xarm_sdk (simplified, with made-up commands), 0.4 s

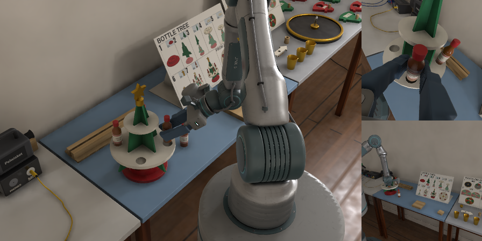R 452 -187 159, 68 47 -56, 56 -83 -1, 28. Base. Camera -177 644 1074, 43 -63 -65, -83 -56 0
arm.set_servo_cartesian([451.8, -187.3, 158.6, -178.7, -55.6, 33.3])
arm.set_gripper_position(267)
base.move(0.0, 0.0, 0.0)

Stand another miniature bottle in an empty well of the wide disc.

arm.set_servo_cartesian([451.3, -187.0, 148.9, -178.7, -55.6, 33.3])
arm.set_gripper_position(221)
base.move(0.0, 0.1, 0.0)
